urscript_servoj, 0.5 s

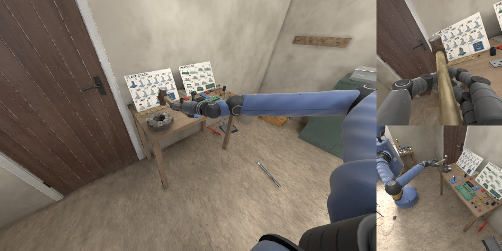R joints 95 62 -103 132 -9 -32 -146, 787 -102 1012, 77 57 -27, 42 -78 -46, 4, tips 0 -10 173, 15 27 181, -15 5 174. Torso joints 550. Base. Head -14 38. Camera 140 -28 1378, 76 -19 -62, -24 -97 0
servoj([1.6602, 1.0845, -1.7926, 2.2985, -0.1492, -0.5669, -2.5457])
rq_move(248)
set_thumb([0.000, -0.010, 0.173])
set_index([0.015, 0.027, 0.181])
set_middle([-0.015, 0.005, 0.174])
set_torso([0.550])
set_base([0.000, 0.000, 0.0000])
set_head([-0.2434, 0.6634])

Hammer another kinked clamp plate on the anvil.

servoj([1.6414, 1.0554, -1.7958, 2.2089, -0.1032, -0.5336, -2.5998])
rq_move(254)
set_thumb([0.000, 0.004, 0.165])
set_index([0.015, -0.005, 0.169])
set_middle([-0.015, -0.002, 0.170])
set_torso([0.553])
set_base([0.000, 0.000, -0.0001])
